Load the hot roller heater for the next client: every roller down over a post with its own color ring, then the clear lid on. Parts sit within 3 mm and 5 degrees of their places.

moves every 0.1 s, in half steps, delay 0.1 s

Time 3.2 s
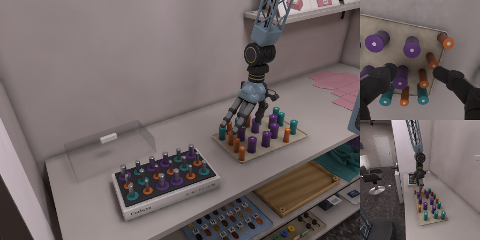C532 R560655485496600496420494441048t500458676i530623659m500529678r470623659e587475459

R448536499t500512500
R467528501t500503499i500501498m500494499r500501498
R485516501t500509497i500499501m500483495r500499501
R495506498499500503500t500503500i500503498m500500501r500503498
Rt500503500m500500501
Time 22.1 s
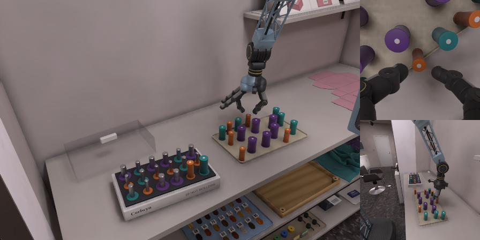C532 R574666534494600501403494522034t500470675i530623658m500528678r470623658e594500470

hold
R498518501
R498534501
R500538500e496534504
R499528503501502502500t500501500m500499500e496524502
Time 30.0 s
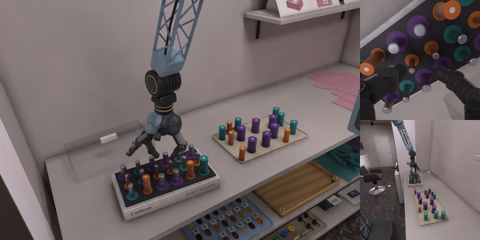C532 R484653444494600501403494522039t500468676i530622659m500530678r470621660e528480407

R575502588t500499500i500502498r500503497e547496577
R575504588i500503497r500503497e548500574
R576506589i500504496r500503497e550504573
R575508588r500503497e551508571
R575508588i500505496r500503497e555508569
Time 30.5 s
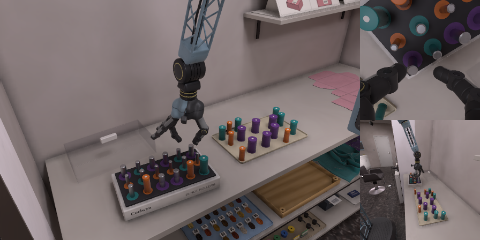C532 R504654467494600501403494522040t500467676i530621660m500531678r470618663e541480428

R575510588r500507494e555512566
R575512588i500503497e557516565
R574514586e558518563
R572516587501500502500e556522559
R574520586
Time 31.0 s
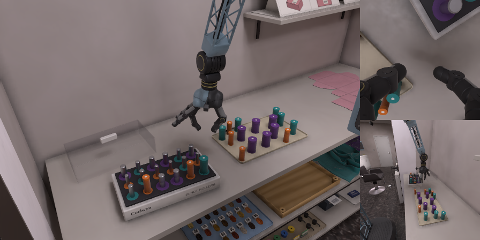C532 R524657491494600501403494522040t500467676i530625657m500531678r470624657e556485445

R572522585
R564526573
R552526559
R535526538
R519520524
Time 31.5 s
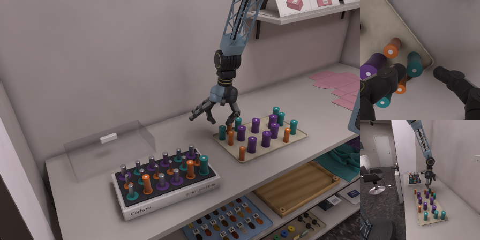C532 R539664509494600501403494522040t500467676i530625657m500531678r470625657e568494457

R507512510
R502502504
hold
hold
R500518500
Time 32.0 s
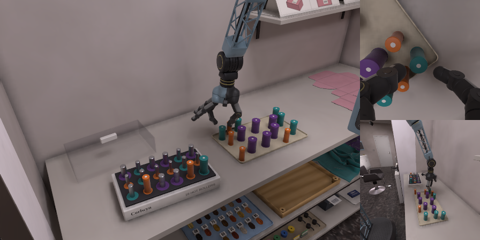C532 R540666510494600501403494522040t500467676i530625657m500531678r470625657e569495458

R500534500
R502538499
R501528502t500502500m500499500
R500516500t500505500m500496500
R501508497
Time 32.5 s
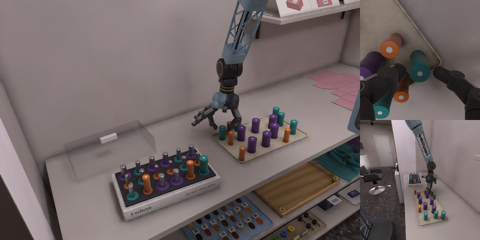C532 R540673510494600501403494522038t500468676i530625657m500530678r470625657e569502459

R500502500t500505500m500496500
Rt500505500m500496500
Rt500505500m500496500
R500496500t500501500m500496500
R500486500t500503499i500498501m500494498r500499500
R500470500t500507497i500493506m500488496r500496504
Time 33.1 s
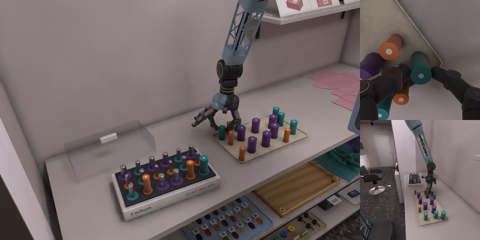C532 R540673510494600501403494522029t500473676i530625657m500526678r470625657e569501459

R498446496t500512496i500493506m500483494r500492507
R493430490i500492506r500491507
R472422471i500492506m500483494r500491507
R452428448i500492506r500492505
R434440430i500492505r500494504e445440440
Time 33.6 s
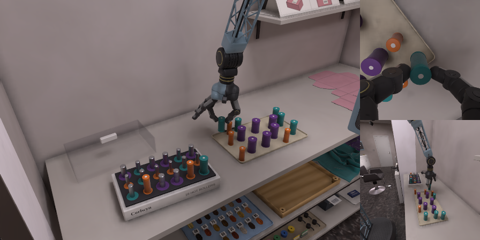C532 R536657506493600501403493522026t500475675i530614665m500524677r470613667e567485453

R428454422i500492505r500495503
R424464419i500492505r500493504
R427470420i500492505
R426474419i500492504r500494503
R423476418i500493504r500495503
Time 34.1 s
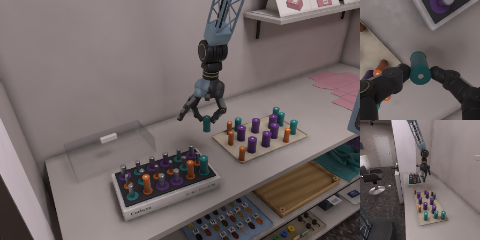C532 R518646485493600502403493522026t500475675i530602673m500524677r470603672e552474436

R422482416i500494503r500495502
R422484416
R423486418
R423488418r500497501e446494424
R424490415e448498423
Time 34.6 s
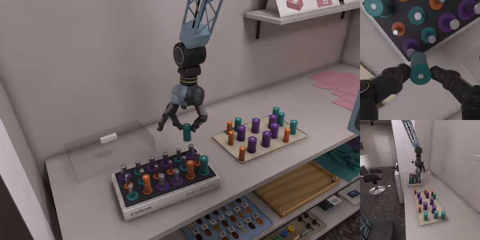C532 R497641463494600502403494522026t500475675i530595676m500524677r470597675e538471417

R421492414
R423494418
R423494418
R422496416
R424498415
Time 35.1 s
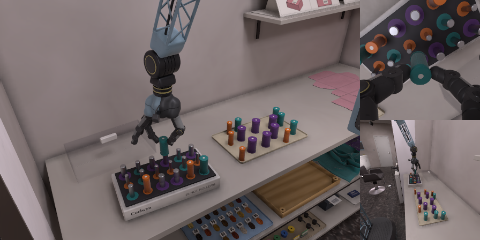C532 R476640440494600501403494522026t500475675i530595676m500524677r470595676e527472397

R423500418
R426502419
R435506428e469524433
R446508442e475524445
R463508462
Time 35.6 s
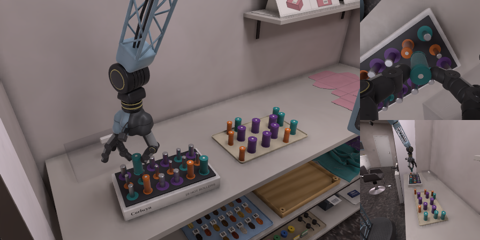C532 R457641419494600502403494522026t500475675i530595676m500524677r470595676e518478380

R480510479
R491506491
hold
hold
hold
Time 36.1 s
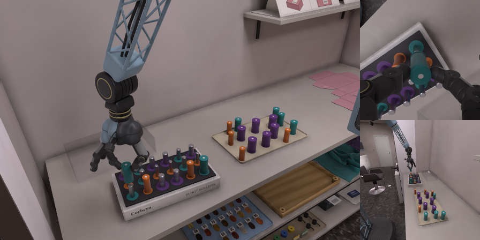C532 R453642415494600502403494522026t500475675i530595676m500524677r470595676e517480377

hold
hold
R502512499
R503524501
R503530501
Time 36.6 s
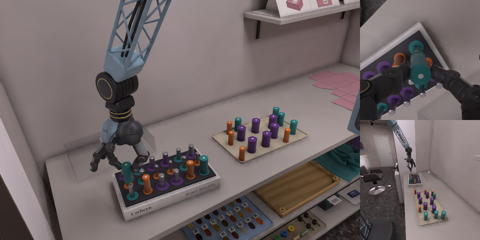C532 R453644415494600502403494522026t500475675i530595676m500524677r470595676e516482378

R500528500
R500534500
R500540500
R500546500
R500542500
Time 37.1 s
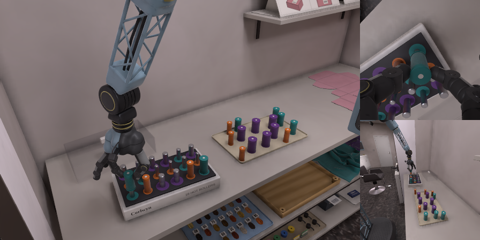C532 R453654415494600502403494522026t500475675i530595676m500524677r470595676e514490380

R501534502
R501522502
R501512502
hold
hold
